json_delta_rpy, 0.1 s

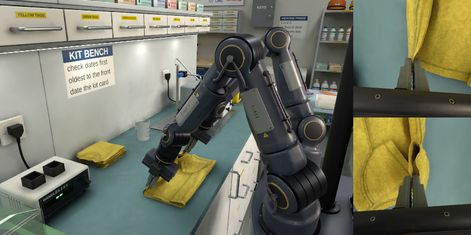R 467 -60 87, 43 2 -90, 90 3 43, 2. L 503 170 42, 43 1 -90, -90 -3 -43, 2. Base. Camera 58 833 567, 44 -84 -33, -89 -46 1

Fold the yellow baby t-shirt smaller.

{"right": {"position": {"x": -6.1, "y": 0.3, "z": -4.2}, "rotation": {"roll": -0.1, "pitch": -1.0, "yaw": 0.0}, "grip": 0.00}, "left": {"position": {"x": -1.5, "y": 0.4, "z": -1.1}, "rotation": {"roll": 0.2, "pitch": -1.0, "yaw": 0.0}, "grip": 0.00}}
